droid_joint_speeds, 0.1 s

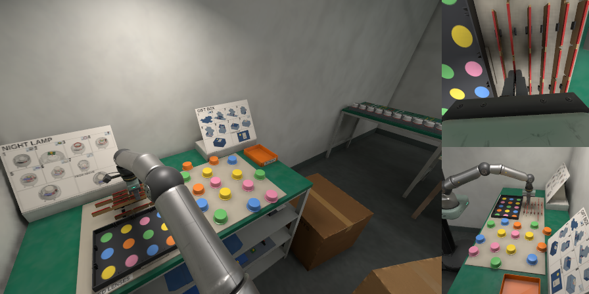R joints -7 60 9 50 -9 70 -75, 729 126 69, 0 0 -100, 100 -1 0, 2. Torso joints 473. Base. Camera 9 103 708, 73 -45 -52, -52 -85 0

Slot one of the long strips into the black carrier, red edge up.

[0.12, -0.53, 0.08, 0.95, 0.09, -0.42, 0.03, 1.00, 0.000, 0.000, 0.000, 0.00]
